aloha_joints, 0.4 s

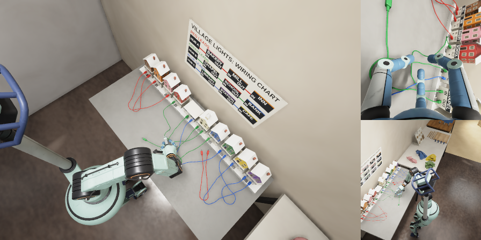R joints 31 38 119 -103 -60 73, 434 -41 85, 37 71 -59, 88 -7 47, 33, tips 0 -24 146, 21 13 146, -21 12 147. Torso joints 285. Base. Camera 262 -276 1247, 27 23 -93, 74 -67 5
[0.535, 0.660, 2.079, -1.797, -1.039, 1.281, 0.23, 0.000, -0.024, 0.146, 0.021, 0.013, 0.146, -0.021, 0.012, 0.147, 0.285, 0.000, 0.000, 0.000]

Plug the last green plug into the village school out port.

[0.478, 0.679, 2.037, -2.048, -1.091, 1.282, 0.24, 0.000, -0.024, 0.147, 0.021, 0.013, 0.146, -0.021, 0.012, 0.147, 0.285, 0.000, 0.000, 0.000]
